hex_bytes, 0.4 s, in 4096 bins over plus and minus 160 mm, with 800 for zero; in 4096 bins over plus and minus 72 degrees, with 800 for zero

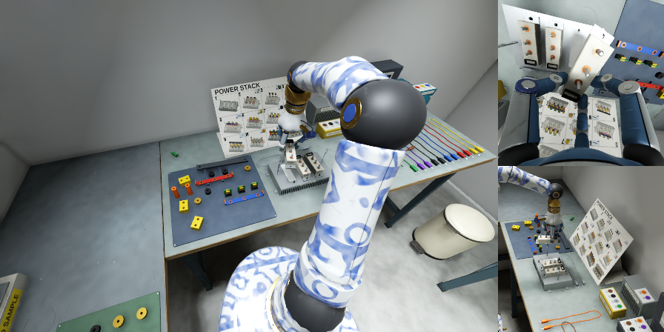R 137 509 538, -1 100 -1, -100 -1 2, 36, tips 0 -30 147, 18 14 144, -19 15 144. Base. Camera 690, 0 76 65, 100 0 0

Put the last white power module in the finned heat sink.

7EB7BCB4D7FB80164CDAA8008008008008008007F37FB801800800800
